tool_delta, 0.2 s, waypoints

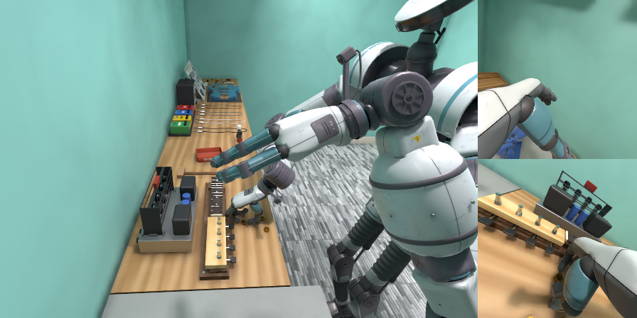R 39 739 804, 0 100 -1, -99 0 13, 15, tips 24 33 133, 26 83 135, 8 54 93. L 20 231 438, -70 56 44, 56 5 83, 119, tips 21 14 152, 30 -130 154, 6 -130 154. Base. Camera 738, 1 49 87, 100 -3 0

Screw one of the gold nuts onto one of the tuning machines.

R500500500500500499494t500505500i501495500m500500500 L500500500 B500500500
